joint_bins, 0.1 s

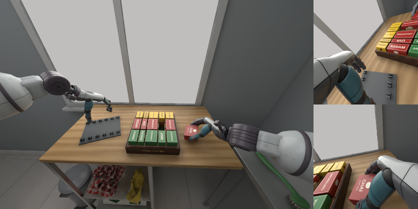R joints 91 73 -80 129 31 -42 111, 664 -195 967, 23 63 -74, 95 -32 3, 85, tips 21 6 154, 30 111 155, 6 112 154. L joints 128 74 -100 111 88 -54 8, 699 351 1050, -1 1 -100, -86 50 1, 104, tips 21 5 153, 30 -120 154, 6 -120 154. Torso joints 447. Base. Head 2 32. Camera 222 3 1424, 85 3 -53, 3 -100 0

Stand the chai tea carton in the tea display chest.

134 124 127 129 136 114 116 150 128 128 128 128 128 128 128 128 128 128 128 128 128 128 128 128 223 128 128 128 128 128 128 128 128 128 128 128 128 128 128 128
